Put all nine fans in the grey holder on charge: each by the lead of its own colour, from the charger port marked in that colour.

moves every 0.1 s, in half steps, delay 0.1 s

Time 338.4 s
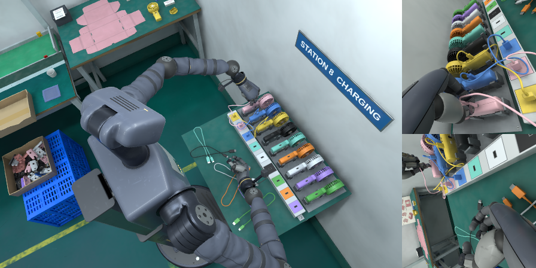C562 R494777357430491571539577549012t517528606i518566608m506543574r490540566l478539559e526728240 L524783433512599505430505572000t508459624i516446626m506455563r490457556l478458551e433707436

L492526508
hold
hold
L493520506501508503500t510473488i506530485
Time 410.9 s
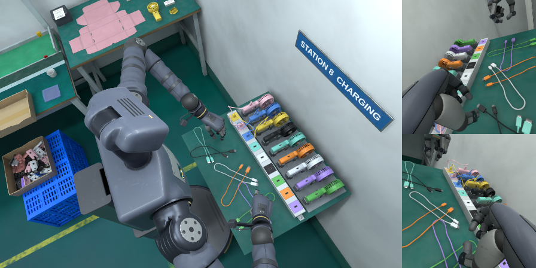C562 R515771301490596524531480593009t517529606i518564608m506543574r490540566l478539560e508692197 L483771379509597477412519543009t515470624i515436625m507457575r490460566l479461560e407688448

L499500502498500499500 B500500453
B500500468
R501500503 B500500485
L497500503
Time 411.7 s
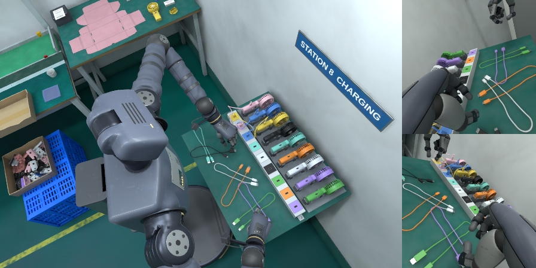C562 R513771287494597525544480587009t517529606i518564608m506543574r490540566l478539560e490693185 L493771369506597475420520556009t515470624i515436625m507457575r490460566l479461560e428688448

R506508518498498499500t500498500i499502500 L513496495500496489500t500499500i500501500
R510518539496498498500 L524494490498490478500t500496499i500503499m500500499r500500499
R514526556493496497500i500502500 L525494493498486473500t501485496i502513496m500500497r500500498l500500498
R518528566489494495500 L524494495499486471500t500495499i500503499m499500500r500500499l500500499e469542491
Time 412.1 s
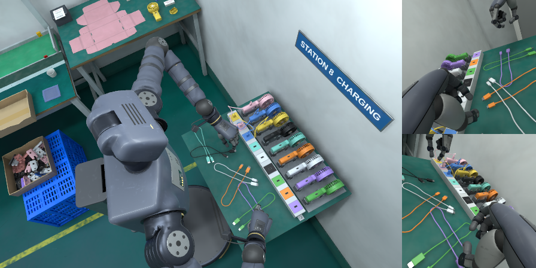C562 R514773291494597524543481588012t517528606i517566608m506543574r490540566l478539560e493696188 L496770368515596475420526553008t515469624i515437625m507457574r490460566l479461560e425693448

R521530578488492493500 L522494494499488471500t502488496i502511497m500500498r500499498l500500498
R525532586486490492500 L523492492500488470500t500509503i499493503m500500502r500500501l500500501
R523534590484488491500 L520494493500486470500
R523536590482488490500 L518494492500486470500
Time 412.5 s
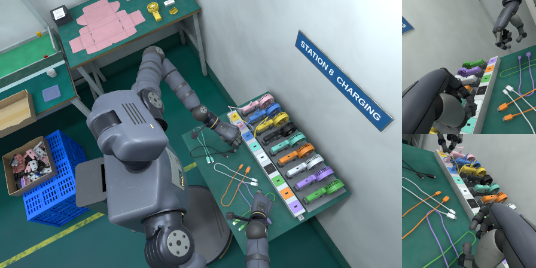C562 R519780307497599515537487592013t517528606i517567608m506543574r490540566l478539560e506709202 L502769367537590477422544546000t516460622i517445623m506457573r490460564l478461558e419702445

R521542585482490490500e554534603 L519494495499486471500
R518546575484490491500e542528598 L522494494499486471500
R514552554490492494500 L526494489500488470500e486554472
R508552532494496498500 L527492487499490471500
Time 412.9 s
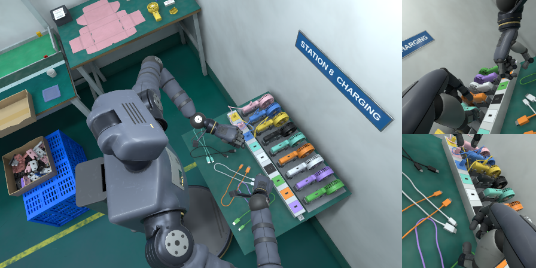C562 R524790325503600502529498596013t517528606i517567608m506543574r490540566l478539560e518717225 L507767366558579482429560537008t515470625i516438626m506456575r490460566l478461559e415712441

R502532512 L515494491501492483500
R499510502
R500500500501500498500 L501500498500500500500
hold
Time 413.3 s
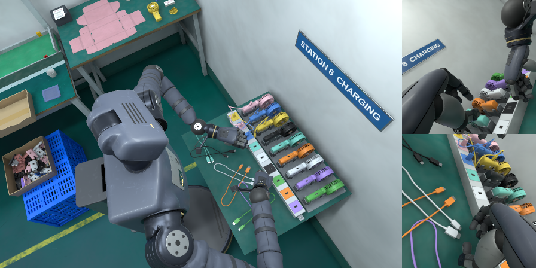C562 R525797330504600499527500596013t517528606i517567608m506543574r490540566l478539560e518721231 L511765364569571485436569533008t515470625i516438626m506456575r490460566l478461559e414719437

hold
R504522500501498503500
R508544501502496505500
R507546503500498504500
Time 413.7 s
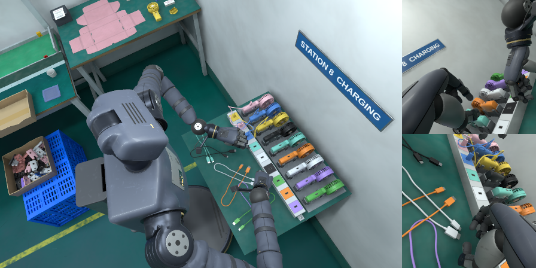C562 R525799330504600500526500597013t517528606i517567608m506543574r490540566l478539560e518721232 L511766364569571485436569533008t515470625i516438626m506456575r490460566l478461559e414719437

R503534503
R490518502
R481504505
R476500505
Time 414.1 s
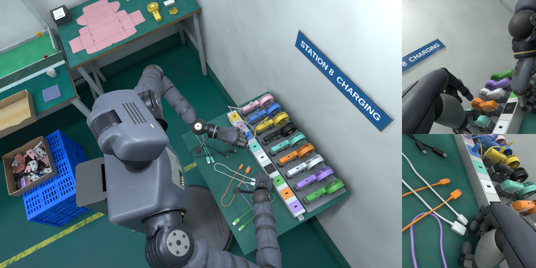C562 R525806331501600500525500597013t517528606i517567608m506543574r490540566l478539560e517724234 L511766364569571485436569533008t515470625i516438626m506456575r490460566l478461559e414719437

R478500506
R488502508
R499506508
hold
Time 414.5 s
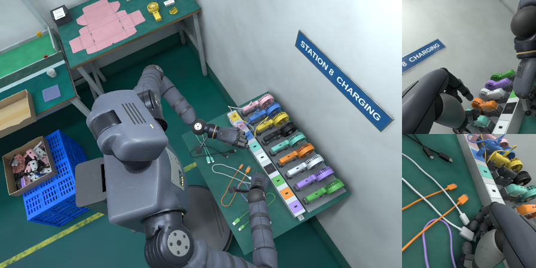C562 R521807332502600500525500597013t517528606i518567608m506543574r490540566l478539560e515727235 L511765364569571485436569533008t515470625i516438626m506456575r490460566l478461559e414719437

hold
hold
Ri499501501
Rt500505500i500496501
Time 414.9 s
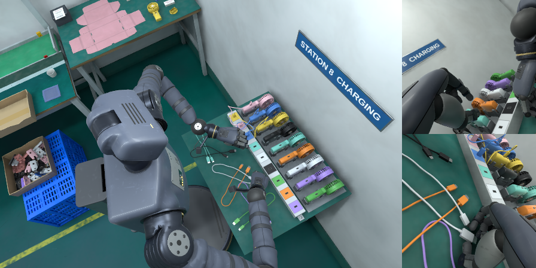C562 R521807333502600500525500597012t517528606i518566607m506543574r490540566l478539560e516727235 L511765364569571485436569533008t515470625i516438626m506456575r490460566l478461559e414719437

hold
Ri500496500
Ri500495500 L500500500
Rt500501500
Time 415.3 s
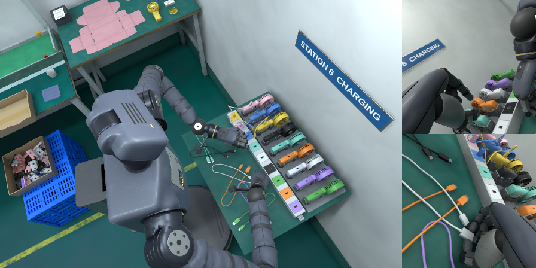C562 R521807333502600500525500597006t517532606i518563607m506543574r490540566l478539560e516727235 L511766364569571485436569533008t515470625i516438626m506456575r490460566l478461559e414719437

Rt500498500i500500501
Rt500500499i500499499m500500499r500500499l501500499
Rt501503498i501497498m500500497r500500497l501500497
Rt501505498i501495498
Rm500500497r500500497l501500497
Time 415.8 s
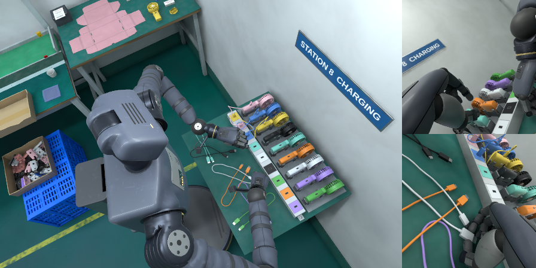C562 R521807333502600500525500597005t517532606i518561607m506543573r490540565l479539558e516727235 L511766364569571485436569533008t515470625i516438626m506456575r490460566l478461559e414719437

Rt500505498i501494498m500500497r500500497
Rm500500497r500500497l500500498
Rm500500497r500500497l500500498
Rt500505498m500500497r500500497l500500498
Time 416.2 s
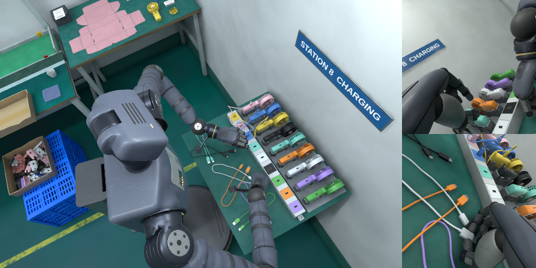C562 R521807333502600500525500597004t518533606i518560607m506543569r490540561l479539555e516727235 L511766364569571485436569533008t515470625i516438626m506456575r490460566l478461559e414719437

Rm500500497r500501497l500501498
R498492499t501509496i502490496
R498474499t501514493i502486493m500501498l500501499
R502452501i502486492r499501499l500501499
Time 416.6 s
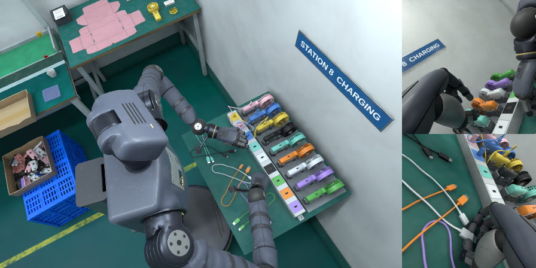C562 R521807332502600500525500597004t518533606i519560608m506543565r490541558l479540553e516727235 L511766364569571485436569533008t515470625i516438626m506456575r490460566l478461559e414719437

R500436500t501515492i503485491m500501498l500501499e522466490
R500426500r500501499l500501499
R500420500500500504500r500501499
R500418500502500505500
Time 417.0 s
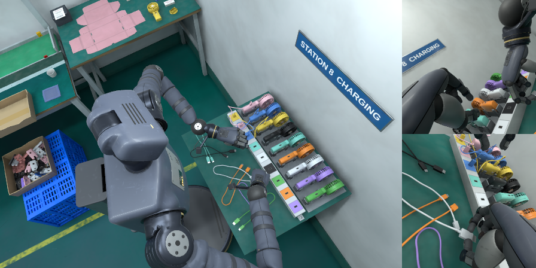C562 R521794332502600500525500597004t517533606i521559608m506545563r490542557l478542552e519720232 L511766364569571485436569533008t515470625i516438626m506456575r490460566l478461559e414719437

R501418498502502505500
R501418498501502507500
R501418498501502507500
R502418501503502508500e517452490
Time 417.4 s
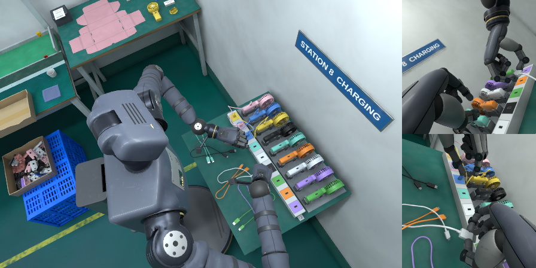C562 R521775332497600501526500596004t517533606i521559608m506545563r490542556l478542551e523712229 L511766364569571485436569533008t515470625i516438626m506456575r490460566l478461559e414719437

R500418500503502508500
R501418498503502508500t503515492i500485491r500501499
R501418498502502510500
R501418498502502510500
